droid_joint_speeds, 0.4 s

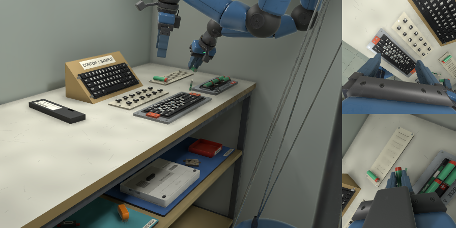R joints -7 -3 88 -30 -60 71, 513 -258 82, 48 -38 -79, -76 -62 -16, 17. L joints -11 9 103 1 -106 -143, 502 132 205, 12 -4 -99, 43 -90 9, 94. Torso joints 845. Base. Camera -15 1369 443, 33 -89 -32, -93 -37 7

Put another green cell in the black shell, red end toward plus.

[-0.12, -0.23, 0.25, -0.16, -0.37, 0.80, 0.88, 0.00, 0.00, 0.00, 0.00, 0.00, 0.00, 0.00, 0.000, 0.000, 0.000, 0.000]
